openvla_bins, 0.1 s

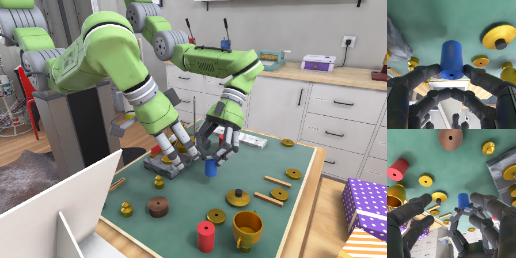R -28 49 499, 41 73 55, -39 -41 83, 53, tips 19 -35 147, 18 35 147, -18 34 146, -18 -35 147. L 39 71 576, -38 92 -7, 77 28 -58, 27, tips 18 21 146, 18 -22 146, -18 -6 141, -18 5 141. Base. Camera 424, -1 -90 -45

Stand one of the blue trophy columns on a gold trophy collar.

128 128 128 128 128 128 109 128 128 128 128 128 128 128 128 128 128 128 128 125 106 125 128 130 128 26 128 130 128 128 126 129 128 126 129 128 130 128 128 128 128
